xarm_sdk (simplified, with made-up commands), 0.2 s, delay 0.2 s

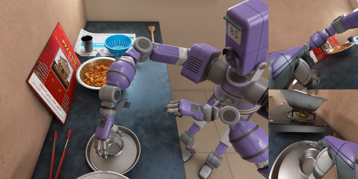R 669 -220 887, -7 34 -94, 98 21 0, 96, tips 15 -12 123, 21 106 124, 4 106 126, -13 106 122. L 419 -119 981, 19 -59 -79, -48 64 -60, 38, tips 15 -21 124, 21 -73 125, 4 -73 126, -13 -74 122. Camera 899 128 1652, -49 -49 -72, -71 71 1
right.set_servo_cartesian([669.3, -220.4, 886.7, 179.9, -20.1, 102.1])
right.set_gripper_position(850)
right.move_thumb(14.8, -12.3, 122.7)
right.move_index(20.7, 105.6, 124.0)
right.move_middle(4.0, 105.6, 125.7)
right.move_ring(-12.8, 106.4, 121.9)
left.set_servo_cartesian([418.8, -118.9, 981.4, -142.7, -9.1, -150.0])
left.set_gripper_position(333)
left.move_thumb(14.5, -20.6, 123.8)
left.move_index(20.7, -73.2, 125.1)
left.move_middle(3.7, -73.2, 125.8)
left.move_ring(-12.8, -74.1, 121.6)

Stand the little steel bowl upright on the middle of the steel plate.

right.set_servo_cartesian([671.8, -235.4, 942.0, 179.9, -20.1, 102.1])
right.move_thumb(14.7, -12.4, 122.7)
right.move_index(20.6, 105.7, 123.9)
right.move_middle(4.1, 105.8, 125.7)
right.move_ring(-12.7, 106.6, 121.8)
left.set_servo_cartesian([418.7, -118.9, 981.4, -142.8, -9.1, -149.9])
left.set_gripper_position(338)
left.move_thumb(14.7, -20.5, 123.9)
left.move_index(20.6, -73.3, 125.0)
